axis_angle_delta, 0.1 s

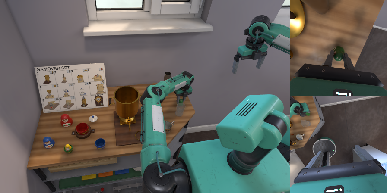R 474 -277 1269, -4 -18 -98, -2 -98 18, 110. L 697 -101 841, 1 0 -100, 3 -100 0, 33. Base. Camera -146 373 1786, 69 -17 -71, -19 -98 5

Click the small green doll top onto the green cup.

right position: 0.0 0.0 0.0; rotation: -0.93 -0.37 -0.02 0.1
left position: -0.2 0.3 4.3; rotation: -0.51 -0.86 0.05 0.1; gripper: 2.3
base: 0.0 0.0 0.0
